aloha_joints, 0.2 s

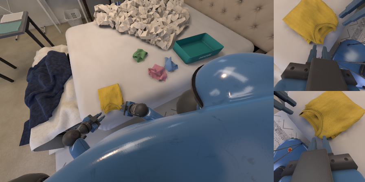R joints -37 -30 140 1 -69 -21, 326 -29 22, 52 41 -75, 77 -59 22, 23. L joints 13 -29 139 39 -87 -77, 341 129 26, 44 -55 -71, -88 -41 -22, 21. Torso joints 468. Base. Camera 88 -29 691, 42 -21 -88, -45 -89 0
[0.218, -0.511, 2.421, 0.688, -1.515, -1.337, 0.23, -0.639, -0.525, 2.445, 0.014, -1.197, -0.360, 0.25, 0.468, 0.000, 0.000, 0.000]

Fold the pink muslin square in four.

[0.205, -0.484, 2.440, 0.633, -1.553, -1.198, 0.23, -0.582, -0.488, 2.461, 0.049, -1.308, -0.327, 0.27, 0.468, 0.000, 0.000, 0.000]
